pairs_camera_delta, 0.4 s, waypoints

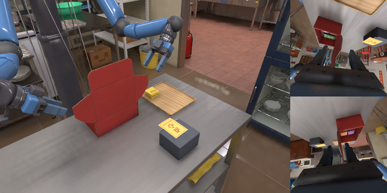R -296 41 671, 58 29 77, -64 -43 64, 40. L 34 -142 904, -47 88 2, 73 40 -56, 68. Base. Camera 635, -3 -82 -58

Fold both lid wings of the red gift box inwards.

R: position x=+0 y=+1 z=+0 rotation rx=+0.1 ry=+0.0 rz=+0.1 | L: position x=+7 y=+13 z=-10 rotation rx=-2.0 ry=+5.5 rz=+3.6 | base forward=+0 left=+0 turn_left=+0.0
